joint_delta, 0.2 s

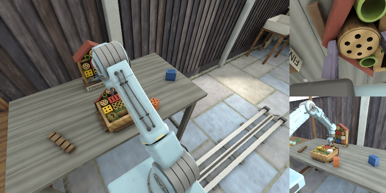R joints -6 52 -10 78 -7 59 67, 678 4 91, 0 -1 -100, -100 -2 0, 54. Torso joints 529. Base. Camera 8 143 715, 57 -35 -74, -53 -85 0

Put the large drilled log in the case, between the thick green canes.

R500503500500501498500515 B500500500
